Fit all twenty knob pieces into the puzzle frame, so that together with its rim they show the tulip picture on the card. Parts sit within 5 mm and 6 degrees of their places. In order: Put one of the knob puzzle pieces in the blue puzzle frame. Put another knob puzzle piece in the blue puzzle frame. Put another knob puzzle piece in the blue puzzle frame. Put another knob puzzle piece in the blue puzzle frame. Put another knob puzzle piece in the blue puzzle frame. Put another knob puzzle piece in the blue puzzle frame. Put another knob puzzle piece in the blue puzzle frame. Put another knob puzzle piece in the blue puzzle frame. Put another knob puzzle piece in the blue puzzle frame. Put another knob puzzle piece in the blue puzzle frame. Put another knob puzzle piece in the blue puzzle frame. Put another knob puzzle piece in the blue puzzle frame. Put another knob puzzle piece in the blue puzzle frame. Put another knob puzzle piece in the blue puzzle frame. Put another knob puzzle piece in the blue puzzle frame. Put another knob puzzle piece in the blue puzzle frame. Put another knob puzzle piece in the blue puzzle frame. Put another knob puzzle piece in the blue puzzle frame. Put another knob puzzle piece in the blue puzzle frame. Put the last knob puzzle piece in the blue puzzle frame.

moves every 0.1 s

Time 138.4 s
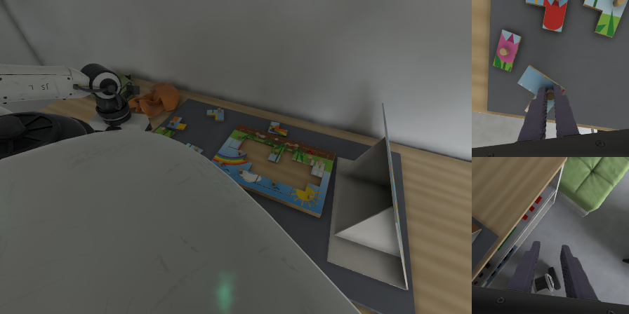C547 R599570217525597502509500400034e600527146 L434626360500600500598500481012e390530306 E555547

L562500499500539500500e517505539
L563500499500539499500e523507542
L562500499500539499500e526508542
L562500499499539499500e533510544
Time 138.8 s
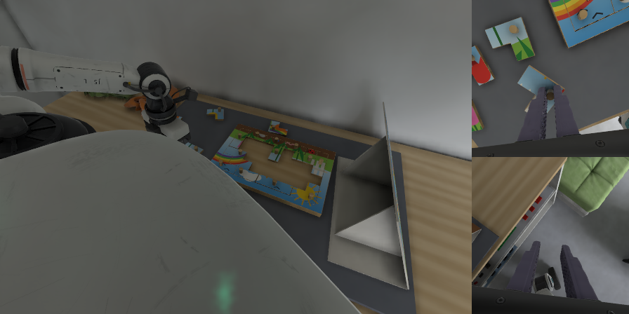C547 R599569217525597502509500400034e600526146 L461625360499600500569501428012e400533325 E555547

L562500499500539499500e538509543
L562500499500539500500e542510540
L562500500500539499500
L562500500500539499500
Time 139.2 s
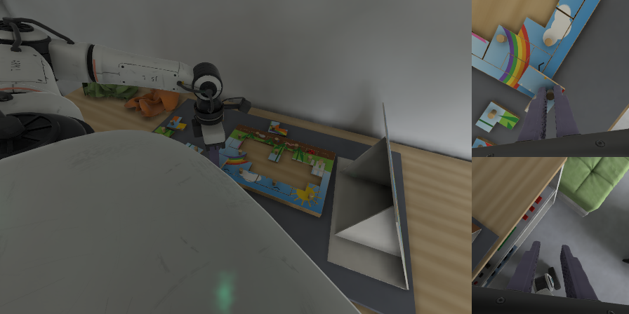C547 R599569217525597502509500400034e600526146 L489625359500600500515500401012e419537343 E555547

L562500499500539499500
L562500499500539500500
L562500499501539499500
L562499499501539499500e559502514
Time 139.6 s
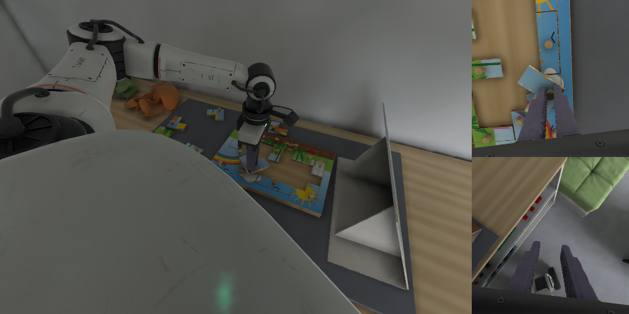C547 R599569217525597502509500400034e600526146 L517625359500600500456499410012e444541354 E555547

L562499500500539499500e561501509
L562499500500538499500e558504503
L555501499500535499500
L546502499501530499500
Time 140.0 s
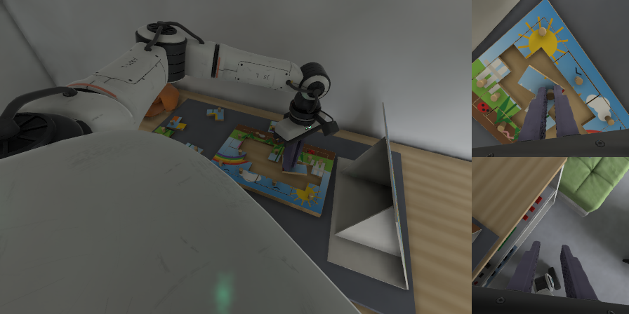C547 R599569217525597502509500400034e600526146 L544625358499600499414499449012e470542355 E555547

L533504500501521499500
L521508501501513499500
L509515501500507499500
L502518500
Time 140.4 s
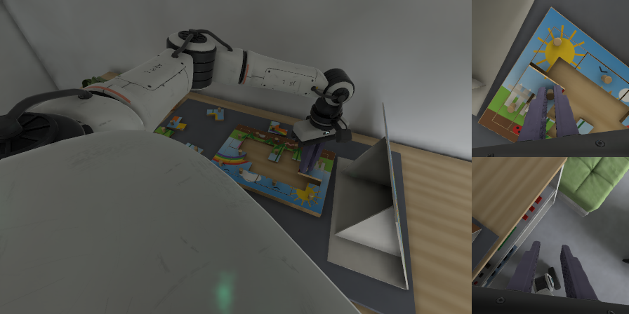C547 R599569217525597502509500400034e600527146 L554629358500600500404500471012e481545353 E555547

L500512500
hold
hold
hold
hold
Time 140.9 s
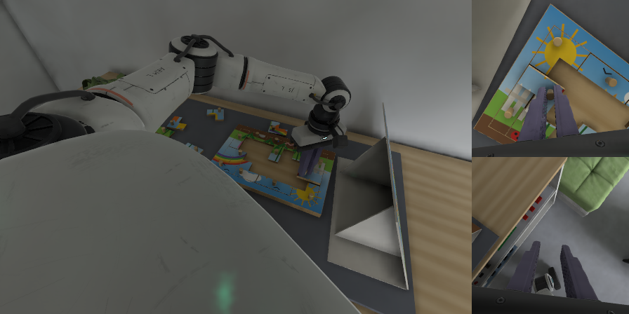C547 R599569217525597502509500400034e600527146 L554632358500600500404500471012e481546353 E555547

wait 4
L500500501
L500502501
L500504500
L500505499
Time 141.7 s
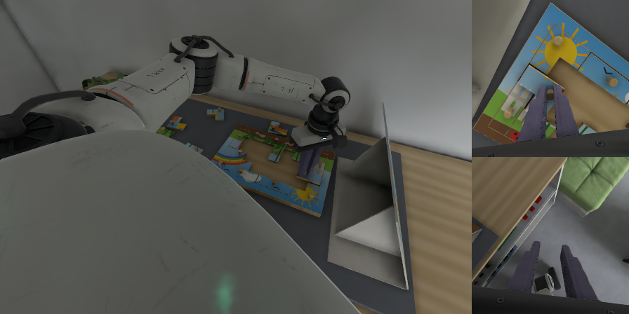C547 R599569217525597502509500400034e600526146 L554633358500600500404500471012e481547353 E555547

L500505500
L500504501
L501503500
L502502500
